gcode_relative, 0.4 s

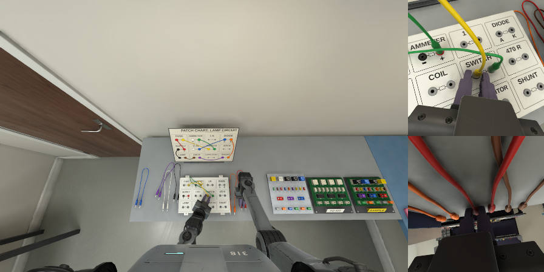R 119 -248 18, -76 0 -65, 0 -100 0, 10. L 162 -18 63, 57 -32 -76, -49 -87 0, 17. Base. Head 0 69. Camera 216 0 1016, 36 0 -93, 0 -100 0

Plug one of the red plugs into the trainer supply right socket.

T1 G91 G1 X1.3 Y1.2 Z18.6 A-0.1 B-4.0 C2.0 S0.1
T2 G91 G1 X-12.9 Y8.1 Z20.0
